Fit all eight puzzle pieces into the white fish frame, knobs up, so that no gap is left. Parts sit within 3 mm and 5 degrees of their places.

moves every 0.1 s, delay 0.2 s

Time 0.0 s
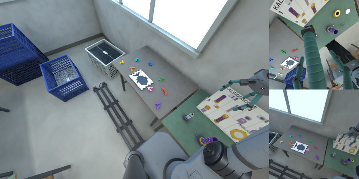C561 R643628308501600501561500421128e606548261

hold
B500502500
B500507500
B500514500
B501522500
B501529501
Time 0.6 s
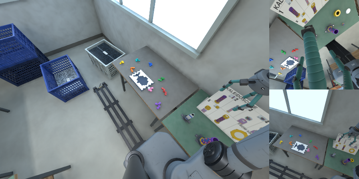C560 R643628308500600501561500421128e606548261

B500535501
B501541501
B501548500
B501553500
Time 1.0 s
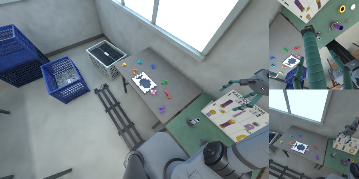C560 R643628308501600501561500421128e606548262

B502557501
B501561501
B501564501
B502569501
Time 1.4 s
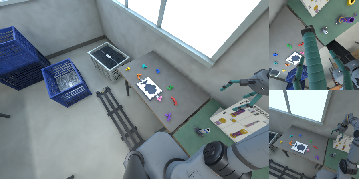C561 R643628307501600501561500421128e605548261

B502571501
B502573501
B502572501
B502572501
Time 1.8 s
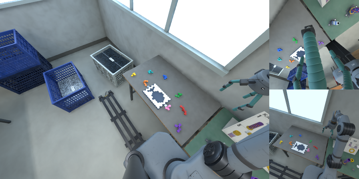C561 R643628308501600501561500421128e608548258

B502572501
B502572501
B502569501
B502567501
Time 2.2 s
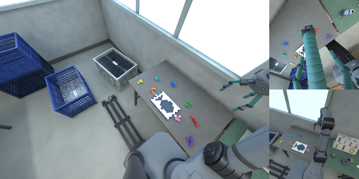C561 R643628308501600501561500421128e606548261

B502563501
B502559501
B502555501
B502550500
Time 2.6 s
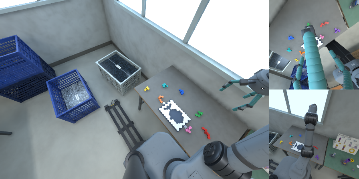C561 R643628308501600500561500421128e608548259

B501544500
B501538501
B501532501
B501525500
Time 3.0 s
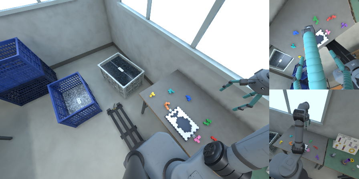C561 R643628307501600500561500421128e607548259

B501518500
B500511500
hold
hold
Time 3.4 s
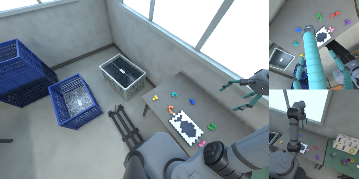C561 R643628307501600500561500421128e606548261

hold
hold
hold
hold
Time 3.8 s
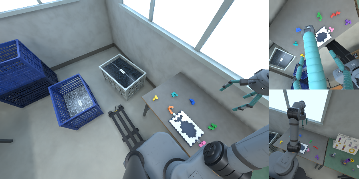C561 R643628308501600501561500421128e605548262

hold
hold
hold
R500503500e500503500
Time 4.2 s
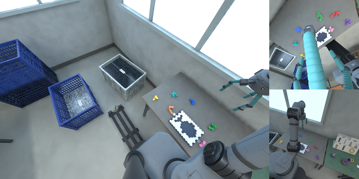C561 R643628308501600501561500421128e606548261

R500509500e500509500
R500515500e500515500
R500520500e500519500
R500525500e500521500
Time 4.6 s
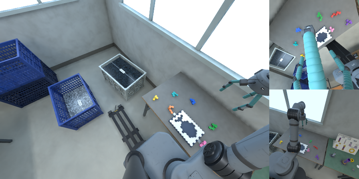C561 R643628308501600501561500421128e606548261

R500525500e500521500
R500522500e500521500
R500520500e500521500
R500520500e500521500
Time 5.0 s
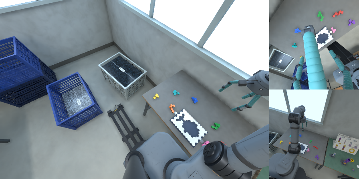C561 R643629308501600501561500421128e606547261

R500522500e500521500
R500522500e500521500
R500521500e500521500
R500521500e500521500
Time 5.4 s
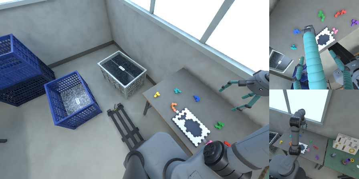C561 R643630308501600501561500421128e606548261

R500520500e500520500
R500519500e500520500
R500519500e500521500
R500521500e500521500
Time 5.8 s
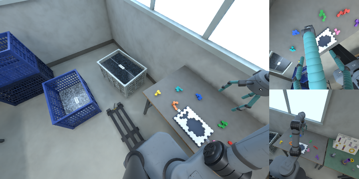C561 R643630308501600501561500421128e606548261

R500521500e500521500
R500521500e500521500
R500520500e500521500
R500517500e500520499
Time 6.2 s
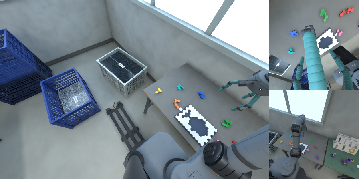C561 R643629308501600501561500421128e606547261

R500511500e499517499
R500505500e499509500
hold
hold
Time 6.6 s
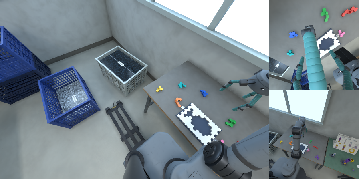C561 R643627308501600501561500421128e605548261

hold
hold
R506506495500501500460
R513512489500501500460
R522520482500502500460
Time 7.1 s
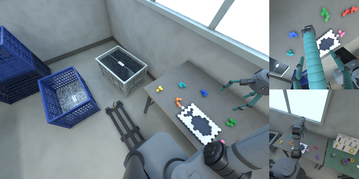C561 R643628308501600501561500421128e605548261

R528525477500503500460
R532529474500503500460
R533530472501503500460
R533531473501504500460
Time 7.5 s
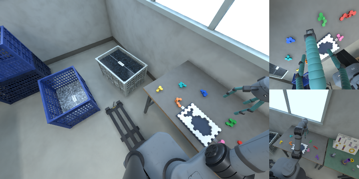C561 R653637299501600500558500419100e613551258

R531532474500504500460
R528534477500503499460
R524534481500502499463
R517529486
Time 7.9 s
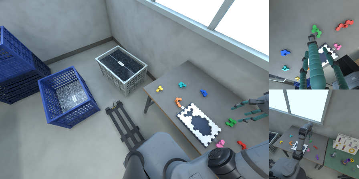C561 R665649289500600500554500416069e622555256

R510523493501501499500
R504516497
R501510498
hold
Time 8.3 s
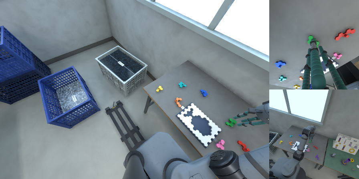C561 R673663283500600501552500415032e630561255

R500501500
hold
hold
R500508501
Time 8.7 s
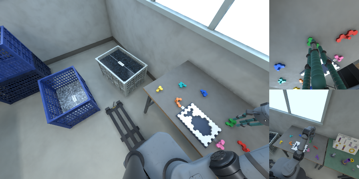C561 R674665283501600501552500415032e631561255

R501515501500500500490
R501515500
R500509500
R499504500
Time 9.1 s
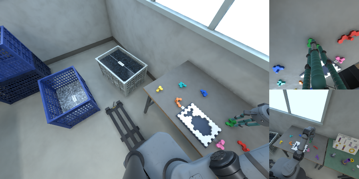C561 R674669283501600501552500415030e632562255

hold
hold
R500500500500500500478
hold
hold
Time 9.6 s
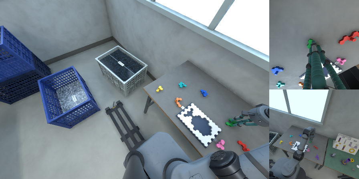C561 R674670283501600501552500415022e632563256

hold
hold
hold
hold
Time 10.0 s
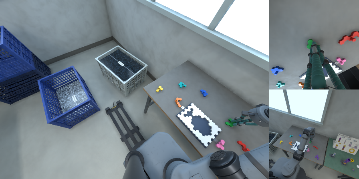C561 R674670283501600501552500415013e632563256

hold
hold
hold
R500491500
R499481500
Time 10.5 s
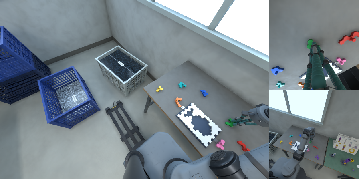C561 R674670283501600501552500415012e632563256

R494477500500498500500
R485477501499496500500
R471481503499493500500
R458486505499490501500
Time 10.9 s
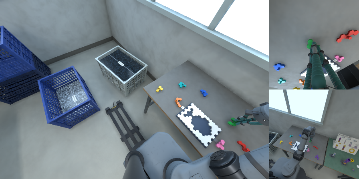C561 R672663283501600501554500416012e628558254

R450491505500488501500
R447494505500486501500
R447496505499486501500
R448498506499487501500
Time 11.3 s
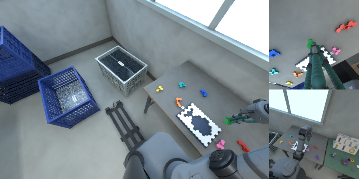C561 R657657285502600501564500423012e618551253

R447500506499487501500
R448501505500487501500
R454503504500488501500
R462505504499491501500
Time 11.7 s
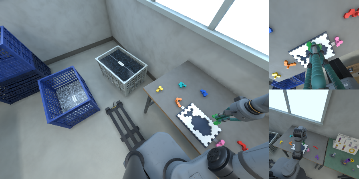C561 R634656287502600501578499438012e604545251

R474507503499493502500
R484509502500496501500
R492508501500498501500
R497505500
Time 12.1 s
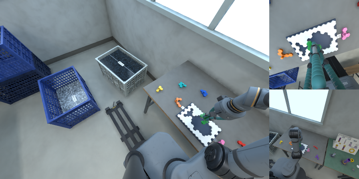C561 R617659288501600500587499451012e596543252

R499503500
R500502500
hold
hold
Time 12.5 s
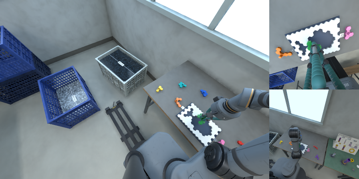C561 R615661288500600500587500451012e596543254

R500500500500505500500
R500500500500511500500
R500501500500516500500
R500502500500518500500
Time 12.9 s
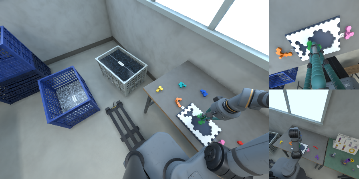C561 R615661289500600500586500449012e596543254

R500504500500513499500
R500507500500508499500
R500512500
R500516500
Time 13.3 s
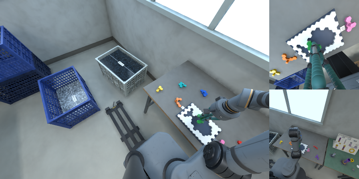C561 R615662289501600500572500431012e596544255

R500514500
R500510500
R500507500
R500506500
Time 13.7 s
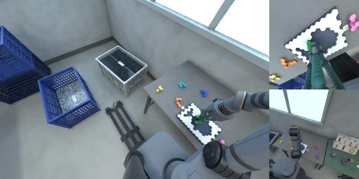C561 R615669289501600500570499429012e598546260

R500504500
hold
hold
R500500500500500500510
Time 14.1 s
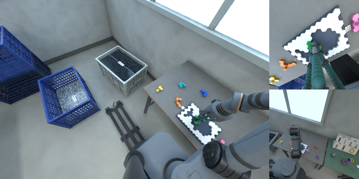C561 R615671289501600500570499429012e599546262

R500500500500500500507
hold
hold
hold
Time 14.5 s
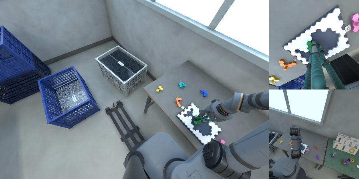C561 R615671289501600500570500429019e599546262

hold
R500492500
R500483501
R499479507500501500500
R498481515500503500513
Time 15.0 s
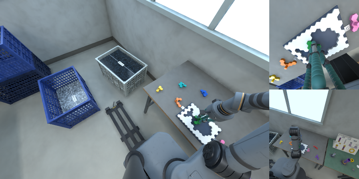C561 R615668289501600500570500429019e599546260

R497485531500505500500
R495490543500506500500
R493494550500507500500
R493497553500508500500
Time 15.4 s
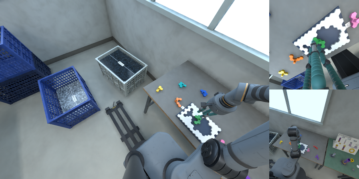C561 R614661298501600501566500425026e595544260

R493499553500509500500
R493499553501508500500
R494499553501508500500
R494500553501508499500
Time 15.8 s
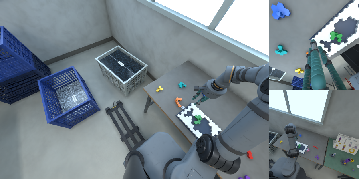C561 R611659320500600500557500418032e593549275

R494501553501508499500
R493501553501508499500
R494503550501507499500
R495506546501507500500
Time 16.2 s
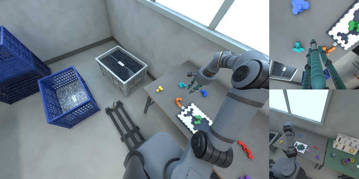C561 R608659343500600499546499411032e591558291

R497509536502505500500
R498510525502503499500
R499509513502502499500
R500507506
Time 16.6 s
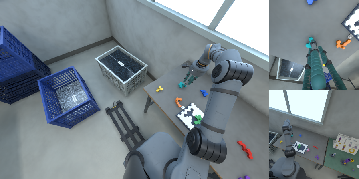C561 R605662360500600499538499407032e589571305

R501504502
hold
R500499500500500500500
hold
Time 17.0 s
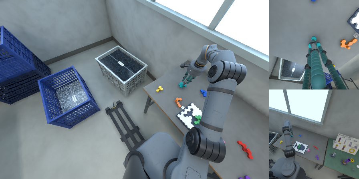C561 R605665363501600500537500407032e588574308

hold
R499508500
R497515500500500500490
R498516500
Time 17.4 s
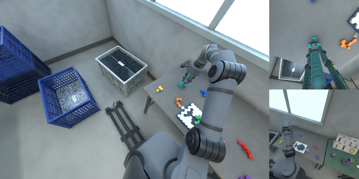C561 R605665363501600500537500407032e588574308

R499510500
R500505499
hold
hold
